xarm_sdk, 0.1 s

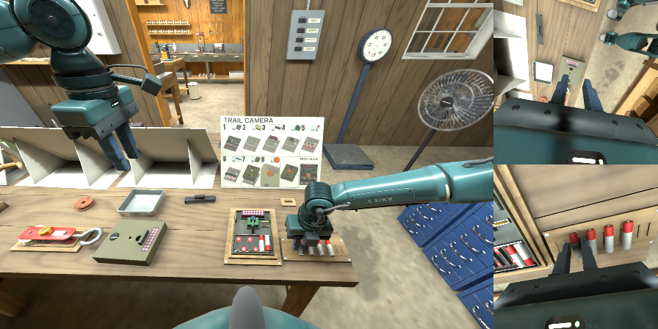R 387 -162 888, 0 1 -100, -2 -100 -1, 20. L 393 234 1204, 2 2 -100, -100 2 -2, 28. Base. Head 0 37. Camera 116 0 1400, 80 0 -61, 0 -100 0
right.set_servo_cartesian([387.4, -161.8, 887.8, -179.4, -0.2, -1.3])
right.set_gripper_position(156)
left.set_servo_cartesian([393.4, 233.5, 1203.7, -179.1, 1.2, -90.8])
left.set_gripper_position(216)
base.move(0.0, 0.0, 0.0)
head.move(0.1, 37.3)

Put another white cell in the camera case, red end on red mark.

right.set_servo_cartesian([387.4, -161.8, 887.9, -179.3, -0.2, -1.3])
right.set_gripper_position(48)
base.move(0.0, -0.1, 0.0)
head.move(0.2, 37.2)
